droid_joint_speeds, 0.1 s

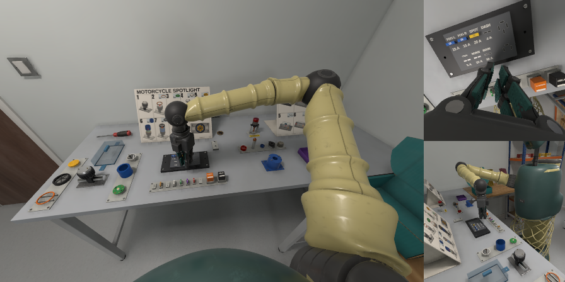R joints 112 40 75 124 104 81 -54, 575 -71 72, 0 -1 -100, -71 -70 0, 14. Torso joints 495. Base. Head -20 39. Camera 131 -30 534, 73 -27 -63, -34 -94 0

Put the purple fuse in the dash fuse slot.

[-0.04, 0.00, 0.10, 0.22, 0.00, 0.01, -1.16, 0.87, 0.000, 0.000, 0.000, 0.00, 0.00, 0.00]
